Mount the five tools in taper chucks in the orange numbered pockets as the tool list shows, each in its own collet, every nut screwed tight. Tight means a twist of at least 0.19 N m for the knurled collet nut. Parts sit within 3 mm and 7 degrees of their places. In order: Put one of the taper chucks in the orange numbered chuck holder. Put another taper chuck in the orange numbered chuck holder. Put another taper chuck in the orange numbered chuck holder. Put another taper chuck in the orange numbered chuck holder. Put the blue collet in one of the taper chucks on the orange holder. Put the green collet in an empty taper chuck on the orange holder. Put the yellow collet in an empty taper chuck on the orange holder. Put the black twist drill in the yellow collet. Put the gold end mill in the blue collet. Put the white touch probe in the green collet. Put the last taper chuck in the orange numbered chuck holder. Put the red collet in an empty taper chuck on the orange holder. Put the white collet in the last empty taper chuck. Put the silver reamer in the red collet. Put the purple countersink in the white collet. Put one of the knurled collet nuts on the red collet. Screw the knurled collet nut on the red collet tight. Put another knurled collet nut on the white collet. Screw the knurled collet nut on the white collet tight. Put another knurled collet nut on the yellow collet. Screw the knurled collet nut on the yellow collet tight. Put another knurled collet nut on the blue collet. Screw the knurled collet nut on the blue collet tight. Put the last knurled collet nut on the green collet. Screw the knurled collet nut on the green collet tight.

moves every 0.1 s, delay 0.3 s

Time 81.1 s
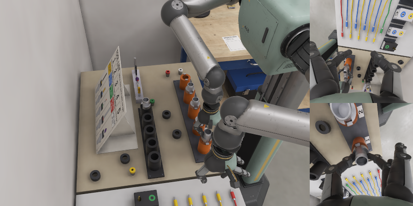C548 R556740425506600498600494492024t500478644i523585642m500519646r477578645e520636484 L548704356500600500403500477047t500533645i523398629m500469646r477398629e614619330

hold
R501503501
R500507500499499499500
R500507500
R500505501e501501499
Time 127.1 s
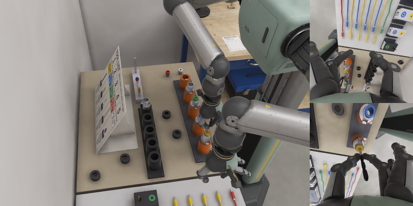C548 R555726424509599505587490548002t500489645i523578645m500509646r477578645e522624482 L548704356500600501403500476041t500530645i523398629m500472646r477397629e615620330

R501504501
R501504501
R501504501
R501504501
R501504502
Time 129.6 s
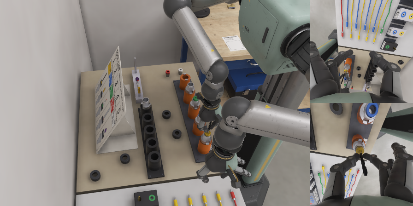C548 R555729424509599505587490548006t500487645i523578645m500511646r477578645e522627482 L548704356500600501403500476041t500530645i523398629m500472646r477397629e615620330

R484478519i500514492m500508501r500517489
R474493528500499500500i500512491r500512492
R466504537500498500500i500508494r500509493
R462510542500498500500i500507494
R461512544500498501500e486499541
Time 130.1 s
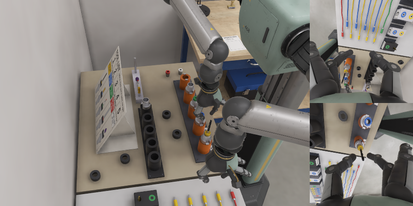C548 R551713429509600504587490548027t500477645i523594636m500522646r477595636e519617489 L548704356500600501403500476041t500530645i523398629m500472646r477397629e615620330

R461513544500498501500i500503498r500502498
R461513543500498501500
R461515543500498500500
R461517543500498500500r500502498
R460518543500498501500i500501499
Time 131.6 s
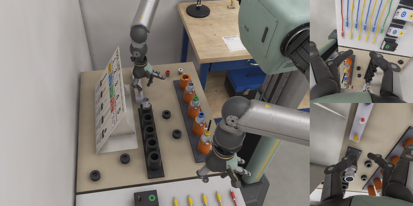C548 R485742499507600505581491558030t500476644i523601631m500523647r477601631e509627548 L548704356500600500403500476041t500530645i523398629m500472646r477397629e615620330

R500502503
hold
hold
hold
R500506501
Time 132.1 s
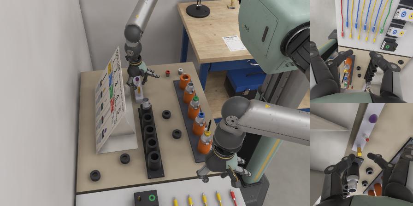C548 R482744503506600505580492559030t500476644i523601631m500523647r477601631e509629550 L548704356500600501403500476041t500530645i523398629m500472646r477397629e615619330

R500514500t500501500i500502498m500498500r500502498
R500520500t500500501m500499500
R500521500t500503499i500501499m500494498r500501499
R501517501t500501500i500502498m500499500r500502498
R502511501t500504500m500496500
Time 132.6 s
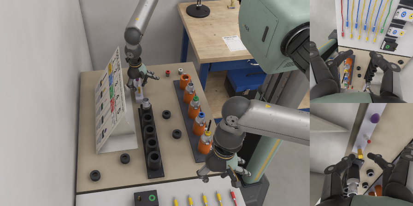C548 R481748502506600505580492559029t500476644i523601631m500522647r477601631e509631549 L548704356500600500403500476041t500530645i523398629m500472646r477397629e615619330

R502505501m500497501
R501501501t500504500m500496500
Rt500504500m500495500
Rt500504500m500495500
Rt500504500
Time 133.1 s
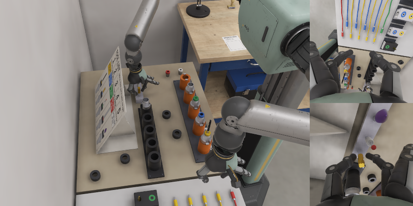C548 R481756502506600505580492559021t500479645i523600632m500518647r477600632e509636547 L548704356500600501403500476041t500530645i523398629m500472646r477397629e615619330

Rt500504500m500495500
Rt500504500m500495500
Rt500501500m500496499
Rt500506497i500500499m500490495r500501499
Rt500511495i500497502m500483491r500497502
R501498501t500512495i500494505m500482491r500494505
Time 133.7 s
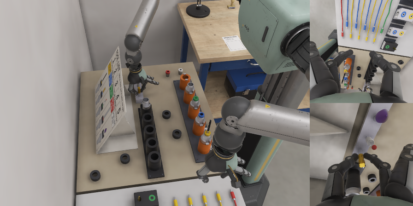C548 R481755502506600505580492559011t500484645i523600632m500512647r477600632e509636547 L548704356500600501403500476041t500530645i523398629m500472646r477397629e615619330

R501488501t500513495i500495504m500482492r500494505
R502476500i500496503r500496503
R508469495i500497502r500497502
R517467490t500512495i500497502r500497502
R528473481e500484495
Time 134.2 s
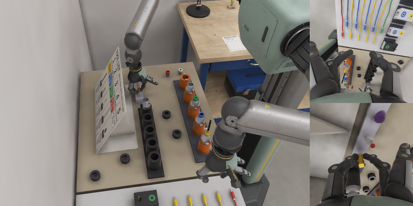C548 R481752502506600505580492559008t500485644i523593637m500511646r477593637e509635547 L548704356500600501403500476041t500530645i523398629m500472646r477397629e615619330

R538479473i500498501r500497502
R544482468
R547481466500500499500i500498501
R548482466i500497502
R548482467i500496502
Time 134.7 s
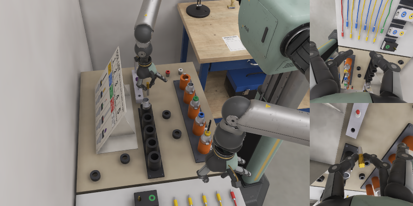C548 R495738492506600505580492559008t500485644i523588640m500511646r477589640e509626548 L548704356500600500403500476041t500530645i523398629m500472646r477397629e615620330

R548482467e498493467
R548481466
R547481466i500497501
R547482467
R546482468i500496502e506492457
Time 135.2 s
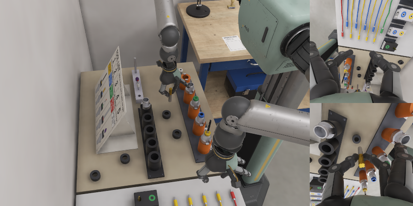C548 R521728472506600505581492559008t500485644i523584643m500511646r477587641e507623535 L548704356500600501403500476041t500530645i523398629m500472646r477397629e615620330

R542484471i500496502e510482457
R535488476e511484463
R527492483e508494474
R517501490e504503484
R509508495
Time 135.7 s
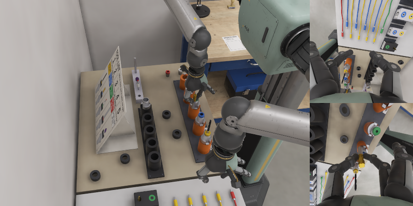C548 R545720454506600505581492559008t500485644i523579645m500511646r477587641e510618512 L548704356500600501403500476041t500530645i523398629m500472646r477397629e615620330

R504506498
hold
hold
hold
hold
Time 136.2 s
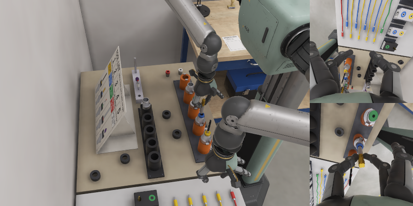C548 R551721449506600505581492559008t500485644i523578645m500511646r477587641e513618502 L548704356500600500403500476041t500530645i523398629m500472646r477397629e615620330

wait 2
R502500502
R503501502
R503502502499500501500
R503502502499500502500
R502502502
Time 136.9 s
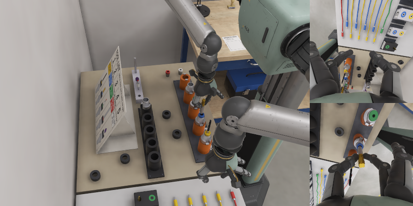C548 R552721449506600505581492559008t500485644i523578645m500511646r477587641e513618502 L548704356500600501403500476041t500530645i523398629m500472646r477397629e615620330

R501502501499500501500
R501503501
R501503502
R501503502
R501503501
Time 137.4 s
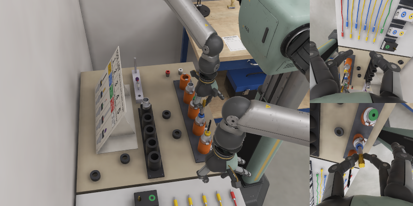C548 R552723449504600504581494559008t500485644i523578645m500511646r477587641e513619501 L548704356500600501403500476041t500530645i523398629m500472646r477397629e615620330

R501504501
R501504501
R501504501
R501504502
R501505502
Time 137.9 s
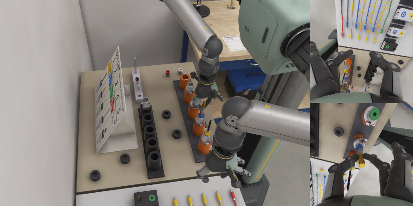C548 R552725449504600503581495559008t500485644i523578645m500511646r477587641e513621501 L548704356500600501403500476041t500530645i523398629m500472646r477397629e615620330

R501505501
R501504501
R501504501
R501504501
R501504502
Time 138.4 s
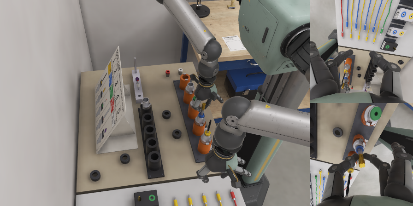C548 R552728449504600503581494559008t500485644i523578645m500511646r477587641e513623500 L548704356500600501403500476041t500530645i523398629m500472646r477397629e615620330

R502504502
R501504502
R501503501
hold
hold
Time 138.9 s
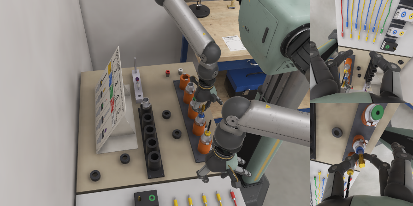C548 R552731449504600503581495559008t500485644i523578645m500511646r477587641e513625500 L548704356500600501403500476041t500530645i523398629m500472646r477397629e615620330

hold
Rt500506498m500491496
R501498502t500501500m500499500
Rt500499500m500501500
hold
Rt500499499m500500499
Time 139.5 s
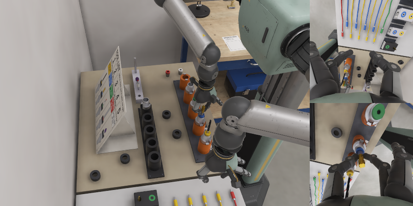C548 R552732449504600503581495559009t500485645i523578645m500511646r477587641e513625500 L548704356500600501403500476041t500530645i523398629m500472646r477397629e615620330

R501498501t500499499m500501499
R501489501t500495500i500502499m500505500r500501499
R500478502t500490500i500513493m500511500r500508494
R496472505500501500500t500491500i500514492m500509500
R491472509500503500500t500495500i500514492m500506500r500510492
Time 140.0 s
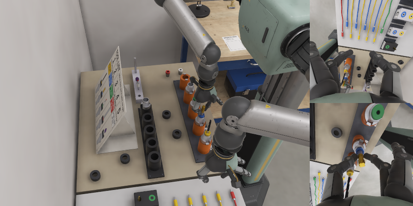C548 R552731449504600504581494559013t500482644i523578645m500513646r477587641e513625500 L548704356500600501403500476041t500530645i523398629m500472646r477397629e615620330

R483485518501507500500t500499500i500513491r500509493e494486525
R474499526501510500500t500501500i500511492r500507494
R465508532500512500500r500505496
R460512535500514499500i500504496
R459514538500515499500i500503497
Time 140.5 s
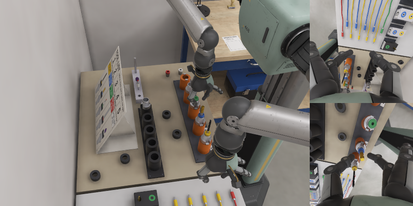C548 R547720455504600504585494553030t500474645i523597634m500522646r477599632e511617508 L548704356500600501403500476041t500530645i523398629m500472646r477397629e615620330

R460514538500515500500i500503497
R460513537501515500500i500503498e501505540
R459512537501515500500e503504538
R460512536500515500500i500503497e505506536
R460513537500515500500
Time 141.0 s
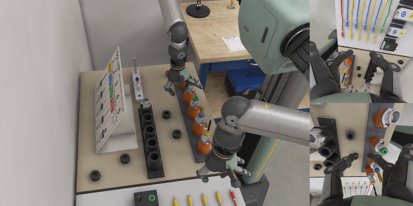C548 R525727474507600502596493528030t500475645i523599632m500522646r477602629e508620534 L548704356500600501403500476041t500530645i523398629m500472646r477397629e615620330

R459513538500515500500
R459513538500515500500
R459513538500515500500
R460512536500514500500
R465511533500513501500e504505511
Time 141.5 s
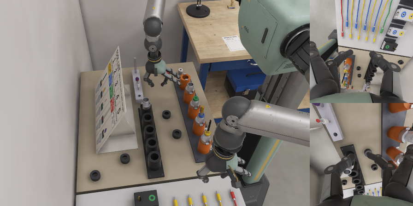C548 R502734494508600500600492499030t500475645i523602629m500522646r477602629e511624554 L548704356500600501403500476041t500530645i523398629m500472646r477397629e615620330

R470509528500511501500 Le497498500
R479506519500508500500
R488504513500505500500
R495503507
hold
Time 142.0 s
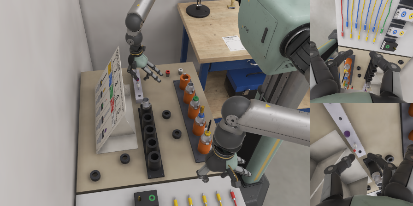C548 R482740512508600498597491476030t500475645i523602629m500522646r477602629e513627563 L548704356500600500403500476041t500530645i523398629m500472646r477397629e615620330

hold
hold
hold
hold
hold
R501499500
